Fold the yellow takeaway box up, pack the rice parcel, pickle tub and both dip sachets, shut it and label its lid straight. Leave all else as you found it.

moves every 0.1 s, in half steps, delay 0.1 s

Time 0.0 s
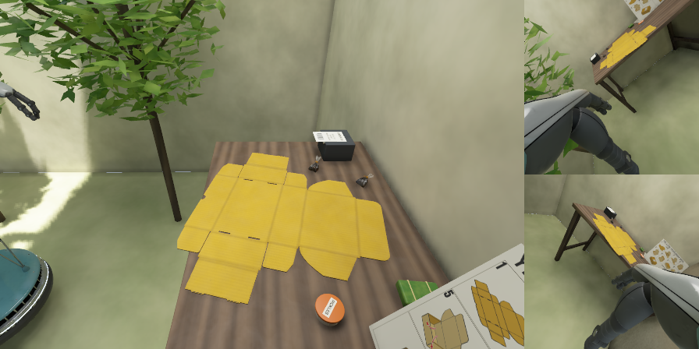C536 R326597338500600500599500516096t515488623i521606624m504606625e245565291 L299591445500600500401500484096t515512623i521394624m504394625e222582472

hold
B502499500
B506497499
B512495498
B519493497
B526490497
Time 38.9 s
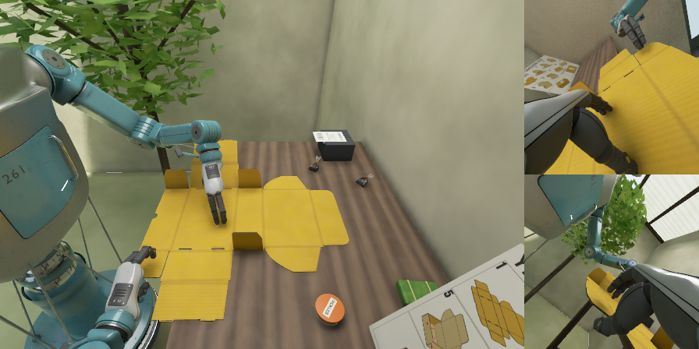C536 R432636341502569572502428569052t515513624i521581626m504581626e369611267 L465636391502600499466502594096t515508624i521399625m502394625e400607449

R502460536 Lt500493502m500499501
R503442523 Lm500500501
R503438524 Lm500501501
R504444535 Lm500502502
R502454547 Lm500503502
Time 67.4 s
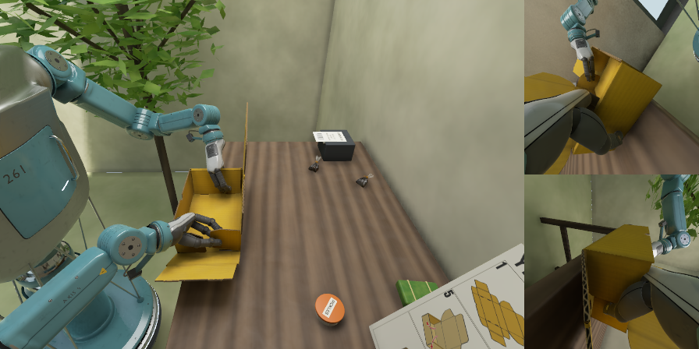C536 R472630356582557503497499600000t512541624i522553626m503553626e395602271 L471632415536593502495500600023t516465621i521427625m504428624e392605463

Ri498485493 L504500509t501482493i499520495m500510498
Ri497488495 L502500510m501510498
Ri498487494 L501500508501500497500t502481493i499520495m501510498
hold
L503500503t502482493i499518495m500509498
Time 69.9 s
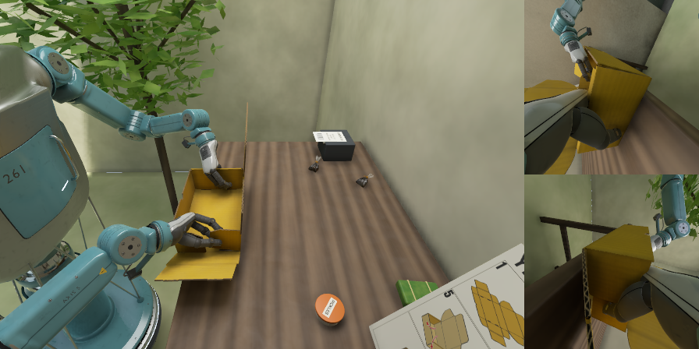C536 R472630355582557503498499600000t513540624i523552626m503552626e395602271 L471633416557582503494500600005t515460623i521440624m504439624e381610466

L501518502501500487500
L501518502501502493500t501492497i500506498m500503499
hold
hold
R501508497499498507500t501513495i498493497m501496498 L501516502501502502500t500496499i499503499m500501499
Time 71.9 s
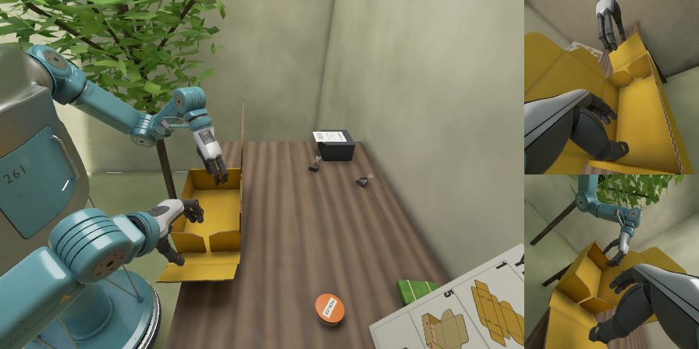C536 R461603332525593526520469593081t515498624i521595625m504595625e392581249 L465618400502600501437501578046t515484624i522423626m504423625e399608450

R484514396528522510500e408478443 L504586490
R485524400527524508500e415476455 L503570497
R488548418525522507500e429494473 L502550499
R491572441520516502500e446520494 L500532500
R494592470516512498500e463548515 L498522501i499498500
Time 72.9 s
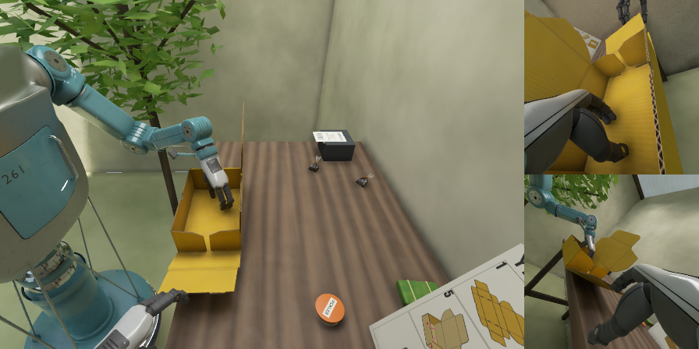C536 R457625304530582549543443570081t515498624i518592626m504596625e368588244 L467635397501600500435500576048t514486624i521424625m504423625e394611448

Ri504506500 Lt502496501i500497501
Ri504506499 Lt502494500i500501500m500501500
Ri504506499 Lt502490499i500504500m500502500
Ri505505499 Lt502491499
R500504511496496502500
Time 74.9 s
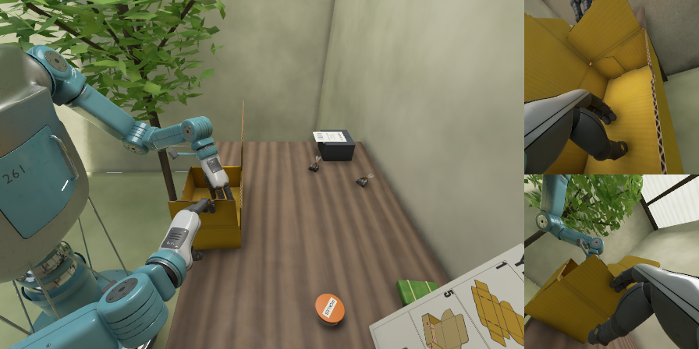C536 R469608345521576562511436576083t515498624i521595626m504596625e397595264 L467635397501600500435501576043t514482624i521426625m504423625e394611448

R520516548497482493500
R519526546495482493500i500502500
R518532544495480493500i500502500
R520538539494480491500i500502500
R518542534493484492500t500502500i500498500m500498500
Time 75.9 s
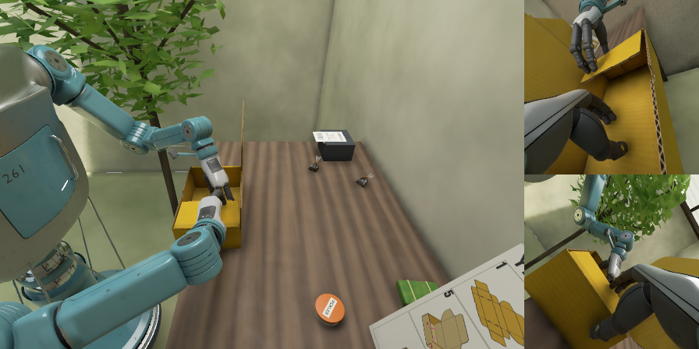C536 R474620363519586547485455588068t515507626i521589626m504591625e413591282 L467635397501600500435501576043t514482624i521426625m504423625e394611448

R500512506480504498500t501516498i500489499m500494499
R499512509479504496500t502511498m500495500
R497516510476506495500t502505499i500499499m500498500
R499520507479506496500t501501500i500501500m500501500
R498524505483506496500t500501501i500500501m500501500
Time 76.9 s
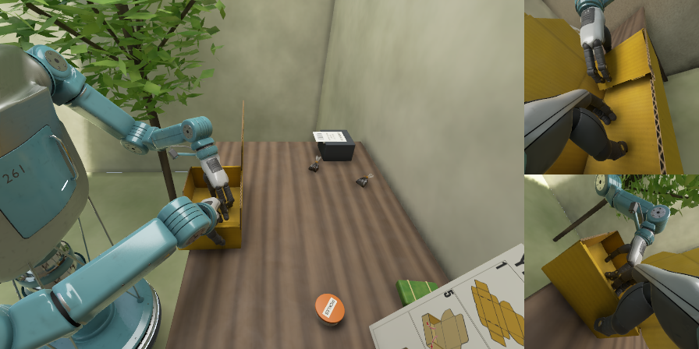C536 R474628362530594515491487599052t514514625i521580626m504582625e416587281 L467635397501600500435501576043t514482624i521426625m504423625e394611448

R502514495490504497500t501507499i500495499m500499499
R502512495492502497500
R502512495493502499500t501507499i500495499m500498499
R502510495495502498500t500505500i500495500m500498500
R502510495495502498500m500498500
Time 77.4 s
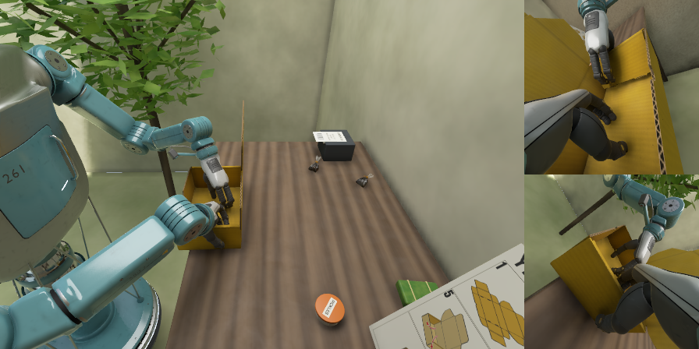C536 R474631360532594507493495600042t516521624i521577625m504580624e416587281 L467635397501600500435501576043t514482624i521426625m504423625e394611448

R502510495493502499500t500503500i500496500m500498500
R502508495492502497500t500503500i500496500m500497501
R501504493495502498500t500503499i500495499m500497500
R502504488t500504499i500495500m500496500
R503502492499500498500t500505499i500494499m500496499
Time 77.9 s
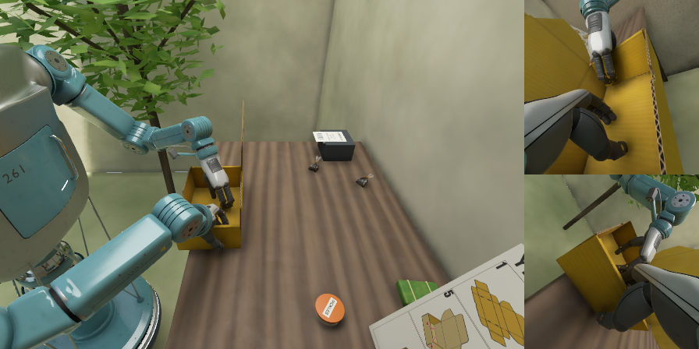C536 R474632358535594502495500600034t516525624i521573625m504576625e415587280 L467635397501600500435501576043t514482624i521426625m504423625e394611448

R503502497t500505499i500493499
R503502497501500497500t500506499i500491499m500497500
R501502493t500506499i500490499m500497500
R503502490499500498500t500505499i500489498m500497500
R503504490t500506499i500488498m500496500
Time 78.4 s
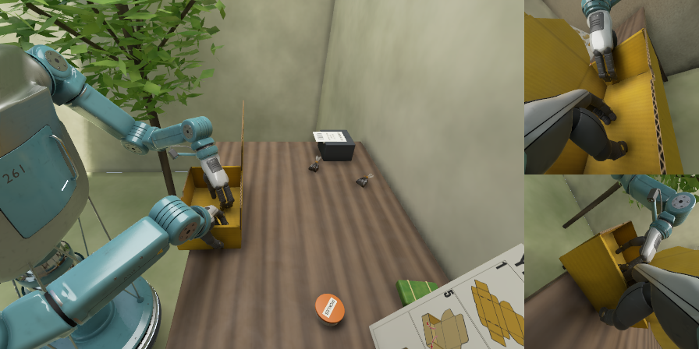C536 R474632358536593503494499600025t516532622i521573625m504572625e415587279 L467635397501600500435501576043t514482624i521425625m504423625e394611448

R503504492t500507498i500486497m500495499
hold
Rt501507498i499485497
Rt501508497i499484496m500495498
R503504492498502496500t501509497m500494498
R501504493498502490500t501510497i500483496
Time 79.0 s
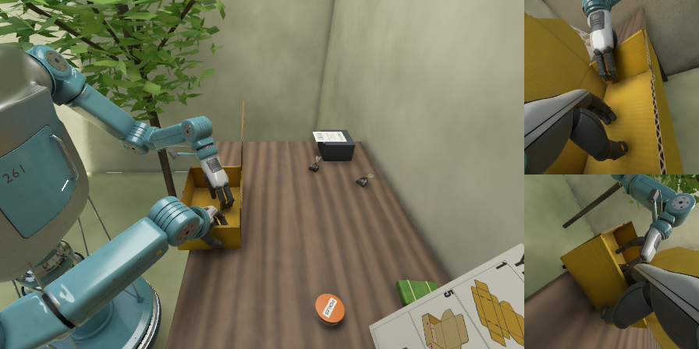C536 R474632358538592503495499600022t516534622i521572625m504571625e414587278 L467635397501600499435501576043t514482624i521425625m504423625e394611448

R501504493500500489500t501511497
R503504492t501512496i500482495
Rt501513495m501494498
Rt501514495i499481495
Ri499480495m500493498
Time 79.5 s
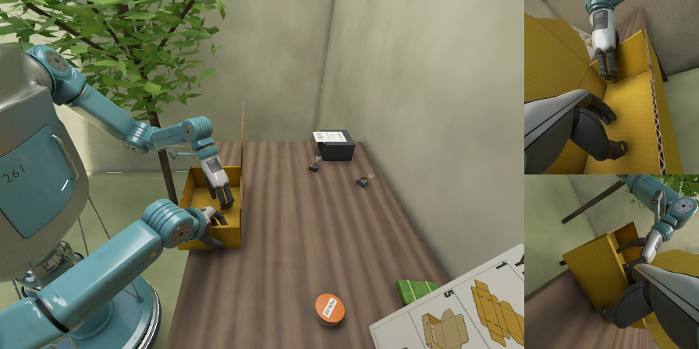C536 R474632357542591503494499600020t516535622i521571625m504570624e413588277 L467635397501600499435501576043t514482624i521425625m504423625e394611448

Rt502515494i499480494m500493498
Rt502516494i499480494m500493498
Rt502519493i499479494m500492498
Rt502519493i499479494m500492498
hold
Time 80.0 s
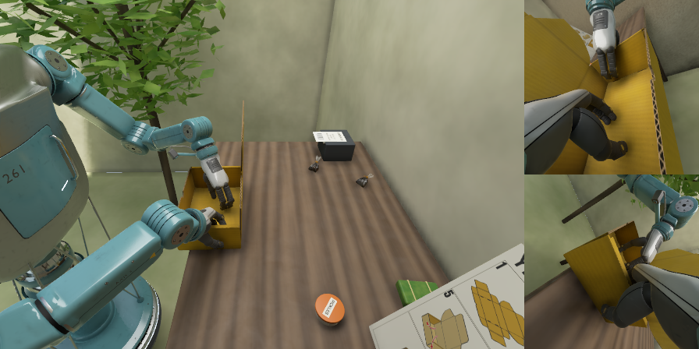C536 R474632357542591503495499600010t516539621i520564624m504565623e413588277 L467635397501600500435501576043t514482624i521425625m504423625e394611448

Rt502519492i500482494m500494498
Rt503518492m500495499
Rt502512495i500489497m500498500
Rt502511496i499490497
Rt502514494i499488496m500498499
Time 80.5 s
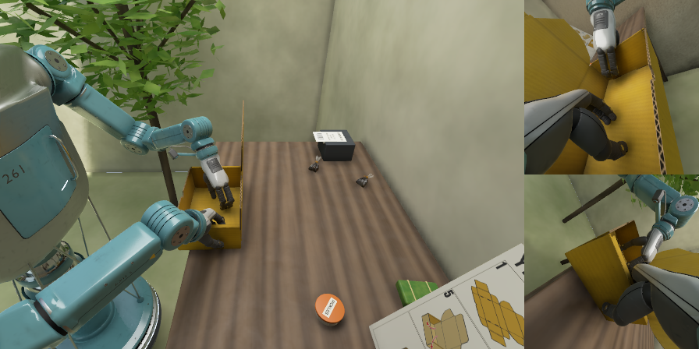C536 R474632356542591503495500600005t516541621i521560624m504561623e413588276 L467635397501600500435501576043t514482624i521426625m504423625e394611448

Rt502517492i499487495m500496499
Rt502519492i500486495
Rt502520491i500484494m501495499
Rt503521491m501495498
Rm500494498
Ri498484494
hold
Rt502519492i498485494m500496498
R501504502500500494500t501515494i499488495m501497499
R501506502500500485500t501512495i499490496m501498499e493504488
R501510502501500482500t501511496i499491497m500499500
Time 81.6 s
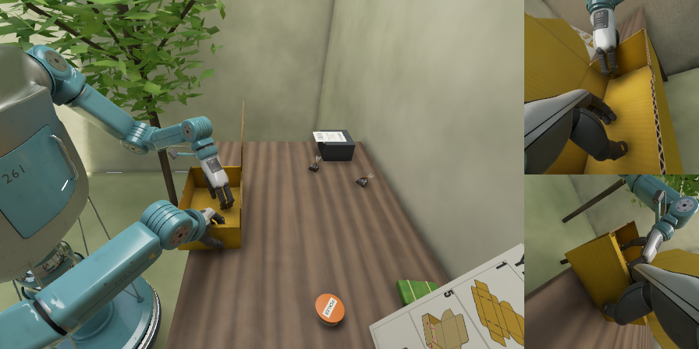C536 R474632356544590503495500600004t516540622i521559625m504560624e413588276 L467635397501600500435501576043t514482624i521426625m504423625e394611448

R501512502501500482500t501509497i500492498
R501512502501500480500i500493498m500499500
R503514501501500480500t501508497i500494498
R503516501500500483500
R503516501500500483500t501508498m500500499
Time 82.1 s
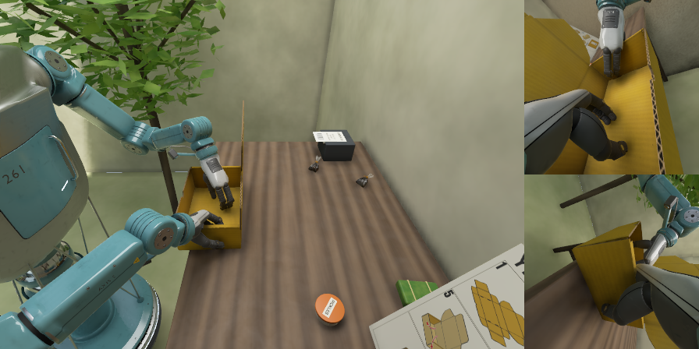C536 R474632357559581504495499600005t516539622i521558625m504560624e409591273 L467635397501600500435501576043t514482624i521425625m504423625e394611448

R503516501499500487500i499496499
R502518499t500509497m500499500
Rt499510496
hold
Rt499509497
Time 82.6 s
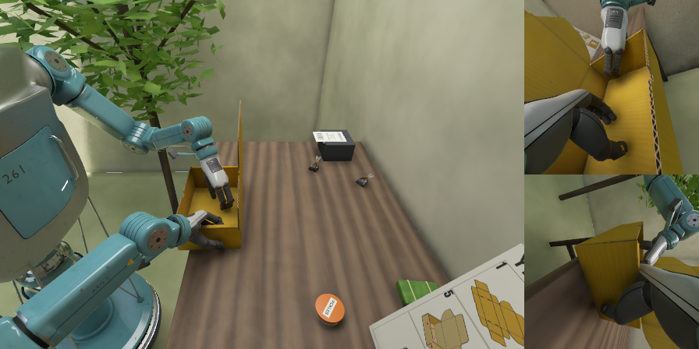C536 R475632357564577504495499600005t517539623i520558625m504560624e407592272 L467635397501600500435501576043t514482624i521425625m504423625e394611448

hold
Rt500511496i500495498
R502514499498498496500t501518493i500490497m500497499 L496518502
R504512498500498500500t501519492i500490496m500497498 L496512502
R504508500498500501500t501519492i500489496m500496498 L496508502
R506504498498500501500t501519492 L500504500
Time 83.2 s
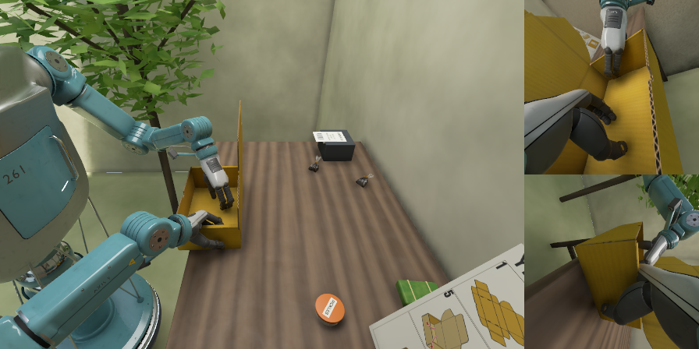C536 R475632357562578504495499600004t516539623i521558625m504559624e408592272 L467635397501600500435501576043t514482624i521425625m504423625e394611449

R520504490500500500500 L513502490
R534504478 L530502479
R540504471m500495498 L541502473500502500500
R541504468500502500500 L544502471t500501500i500497500m500499500
R542504470 L543502472i500497500
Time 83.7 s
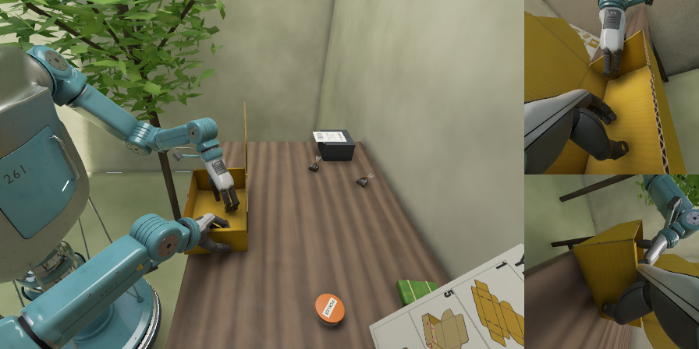C536 R481632352562579503495500600004t516540622i522559625m504560624e410588272 L473635393500600500436500577044t515483624i521425625m504423625e400609443

R528504480 L529502482i500497500
R511504491 Li500497500
hold
R500500500500500500500 L500500500
R503502497 L505500496
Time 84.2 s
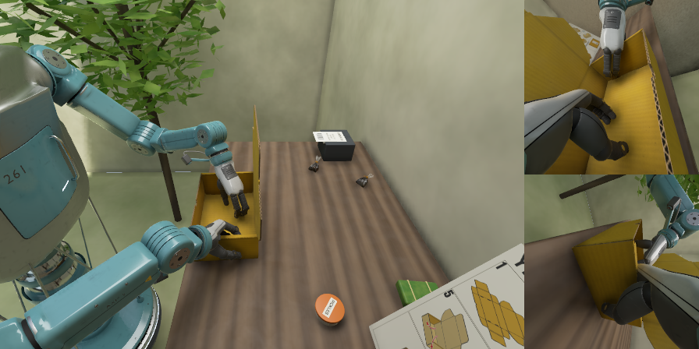C536 R486632349561579503496499600004t516540622i522559625m504560624e411587272 L478635390500600500436500577047t515483624i521422625m504422625e403607441

R510502492t500515494i499490496m500496498 L511500491e511490500
R521504483t500511496i499493498m500497499 L522502485i500501500e523480497
R533504476 L532502478e532472494
R530504479t500513495i499491497 L528502480e529476492
Rt501515494i499490496m501495498 L516502491i500501500
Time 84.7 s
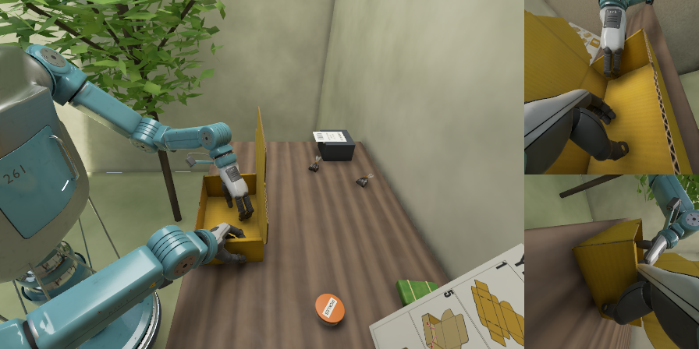C536 R491632345561579503496499600005t516540623i521559625m504560624e412586272 L483635386500600500436500577047t515484624i521422625m504422625e409602439

Rt501517493i499488496m501494498
Rt501518492
hold
Ri500487495
hold
L498502501i500501500
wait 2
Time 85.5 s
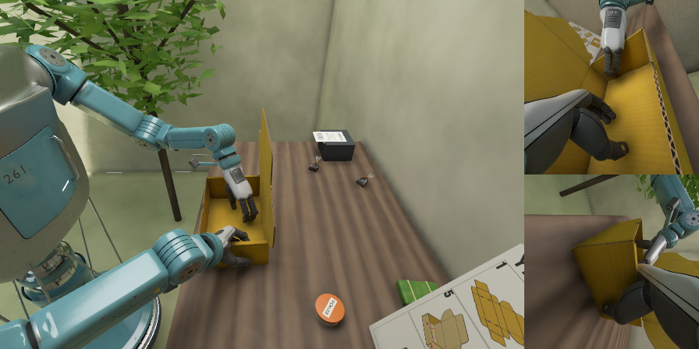C536 R492632344561579503496499600004t516540622i521559625m505560624e412586272 L484635386500600500436500577047t515483624i521422625m504422625e409602439

R499502498t502517493i499488496 L500500500t500501500
R501498497499496507500t501508497i500494498m500497499 L500494500
R502494499498494512500t500499500i500500499m500500499 L500486500
R503490501499492513500i500501500m500501500 L502482499
R501480502500492515500t499499500i500502500m500502500 L500476500500498500500
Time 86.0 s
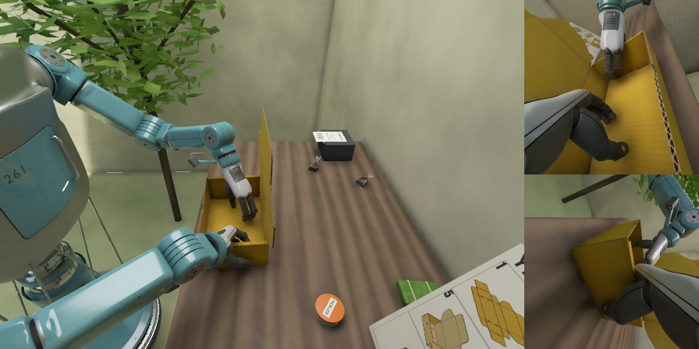C536 R492632344557582505493499600006t516538623i521560625m505560624e413584273 L484633386500600500436500577047t515484624i521423625m504422625e410601440

R495458504500498526500t499499499i500502500m500503500 L490452502500486500500
R487438505500504537500t499497500i500503500m500504500 L480428504500474500500
R482432503501514539500t499487501i500509500m500509501 L476416503500468500500
R477436496502522536500t500481501i500514500m500514501 L476420510500468500500t500502500i500498500m500498500
R475444493505528533500t500480501i500516500m500516501 L473446545502482499500
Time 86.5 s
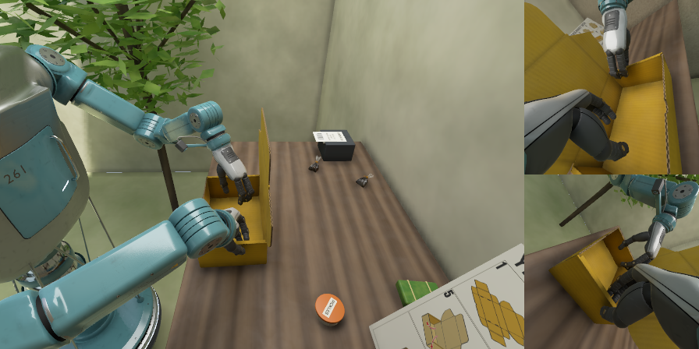C536 R487617344529596503500497600027t515528624i521569625m505570625e420575276 L479615387501600500421501561047t515484624i521423625m504422625e410600441

R476452484507532527500t500497501i499500500m499500500e498470473 L470476586506496498500
R486468450505536522500t500498501i500501500m499500500 L470492607506502498500
R498482410504538516500t500495500i500504500m500504500 L471494609505504496500
R505492390503538512500t500487500i500513500m500513500 L469492605507506495500
R511496390502538510500t500483500i500517500m500517500 L469492605507506497500
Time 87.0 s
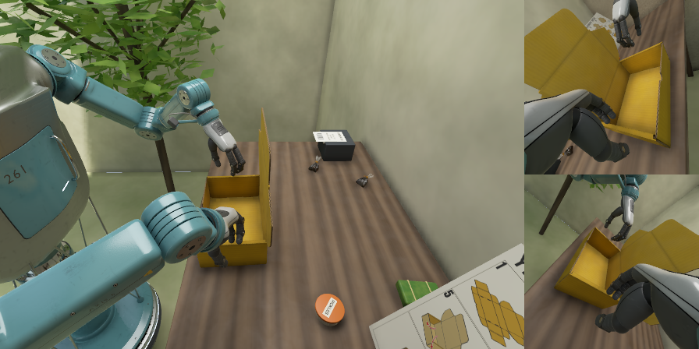C536 R484609328512599501533495594050t515515624i521580626m504581625e414570264 L471611413505600504421501561050t515486624i521421625m504420625e401601460

R527508401501542513500t500485500i500514500m500513500 L470492607506504498500
R545524415502546514500 L473494608505504496500
R567546453502544514500 L482496609507504495500
R575556489502538510500 L500500601509504494500e465484542
R552540507500524504500 L544510566509506494500
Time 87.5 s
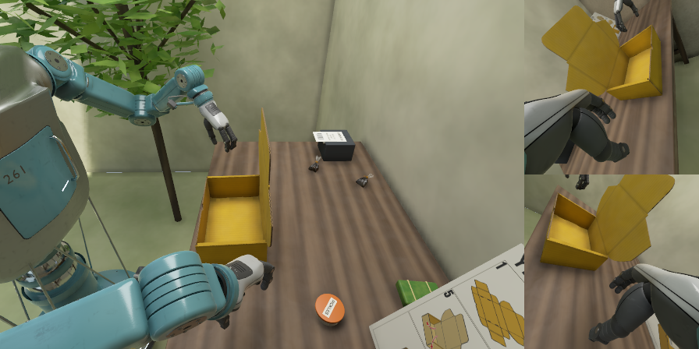C536 R494616310501600501564499576078t515500624i521593626m504593625e413570262 L466609439509599509423501564050t515486624i521421625m504420625e390598475

L583520524507506495500
R504502500 L602524495507504495500
L607526482509504494500
L609526475507504495500
L610526473506504493500
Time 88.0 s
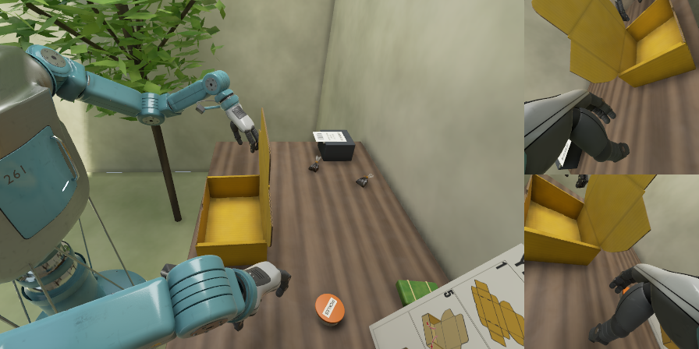C536 R499619311500600500570500572078t515500624i521593626m504593625e417571268 L492615443514598515426500568050t515486624i521421625m504420625e404593467

L610526473506504493500
L602524476506502493500
L564514483505502496500
hold
hold
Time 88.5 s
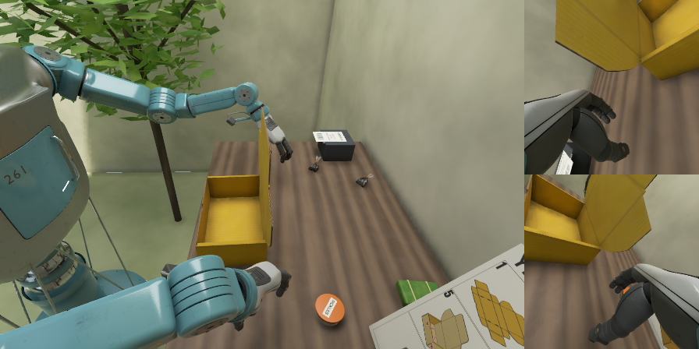C536 R499619311500600500570500572078t515500624i521593626m504593625e417571268 L512620439517597518428500570050t515486624i521421625m504420625e418584454

hold
L502500499
hold
R498500501
hold
R499500498
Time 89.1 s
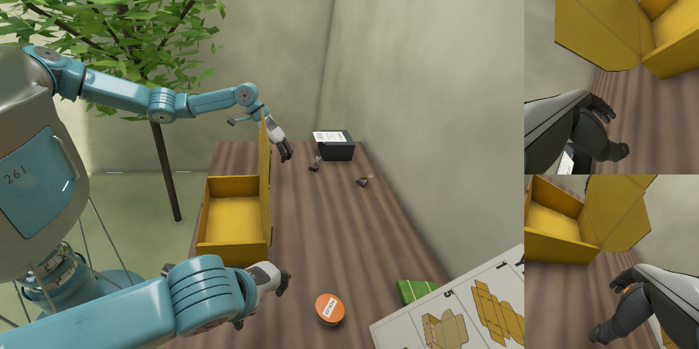C536 R499619311500600500570500572078t515500624i521593626m504593625e417571268 L512620439518597518428500570050t515486624i521421625m504420625e418584454

hold
hold
hold
B504500501
B515501502
